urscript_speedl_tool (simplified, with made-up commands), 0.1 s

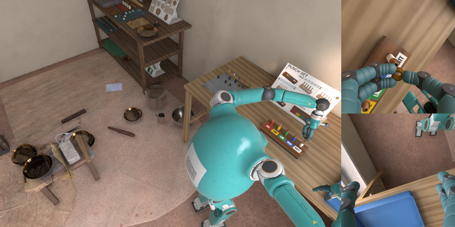R 719 1068 396, 0 100 0, -32 0 95, 126, tips 0 -75 146, 12 74 147, -12 74 147. L 825 1169 831, -9 95 -31, -33 -32 -89, 8, tips 0 14 129, 12 -11 131, -12 -10 131. Base. Camera 1306, 0 75 66, 100 0 0

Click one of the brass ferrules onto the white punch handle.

right: speedl(in_tool([0.000, 0.000, 0.000, 0.00, 0.00, 0.00]), a=5)
right: rq_move(0)
right: set_thumb([0.000, 0.000, 0.000])
right: set_index([0.000, 0.000, 0.000])
right: set_middle([0.000, 0.000, 0.000])
left: speedl(in_tool([0.000, -0.007, 0.033, 0.00, 0.00, 0.00]), a=5)
left: rq_move(255)
left: set_thumb([0.000, 0.000, 0.000])
left: set_index([0.000, 0.000, 0.000])
left: set_middle([0.000, 0.000, 0.000])
set_base([0.000, 0.000, 0.00])
